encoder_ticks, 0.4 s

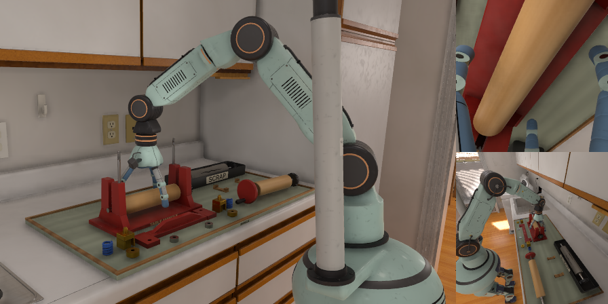R joints -22 29 92 -2 53 23, 486 202 64, -1 1 -100, 100 1 -1, 142, tips 0 -82 147, 71 41 147, -71 41 147. Torso joints 292. Base. Camera -379 868 426, 63 -75 -21, -76 -65 4
1797,2381,3096,2022,2646,2308,142,0,-82,147,71,41,147,-71,41,147,292,0,0,2048

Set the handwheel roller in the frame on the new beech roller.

1796,2368,3090,2022,2664,2308,142,0,-79,147,68,39,147,-68,39,147,292,0,0,2048
